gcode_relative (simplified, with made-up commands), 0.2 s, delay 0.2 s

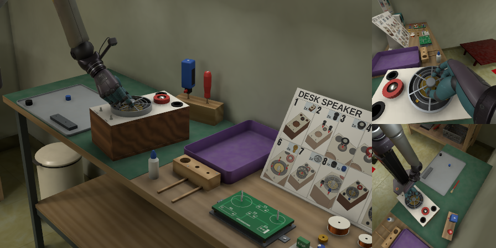R 506 -214 160, 54 -32 -78, -51 -86 1, 24, tips 18 20 124, 18 72 125, 6 45 62, -10 43 56, -22 41 51. Base. Camera -424 -1495 821, 62 66 -43, 73 -68 1

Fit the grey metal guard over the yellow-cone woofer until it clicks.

G91 G1 X0.6 Y-0.1 Z3.6 A0.1 B0.1 C0.0 S8.6
